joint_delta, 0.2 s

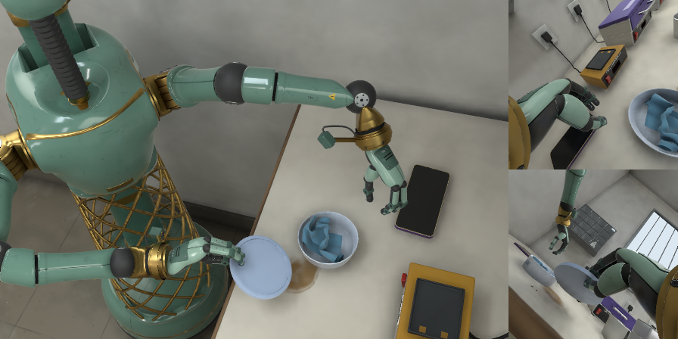R joints 96 18 68 97 -53 32 -32, 454 132 879, 43 74 -51, 26 44 86, 3, tips 13 35 102, 17 50 105, 3 50 105. L joints 130 11 -59 62 -107 62 133, 486 405 894, 7 -21 -98, -95 -32 0, 22, tips 12 -22 105, 18 -57 105, 3 -57 106. Torso joints 509. Camera 918 18 1778, -56 21 -80, 45 89 -8

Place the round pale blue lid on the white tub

R532447523458554486491497t504526485i499475487m501486493 L500500500500500500500500t500501500i500500501m500500500
